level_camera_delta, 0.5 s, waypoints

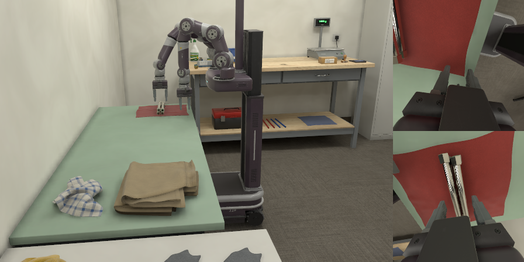R -247 531 2218, -1 100 -1, -100 -1 -6, 62. L -87 566 2123, 0 100 0, 100 0 7, 41. Base. Camera 759, -1 32 95, 100 2 0

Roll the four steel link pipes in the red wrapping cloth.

R507491508501500499494 L500500500 B500500500
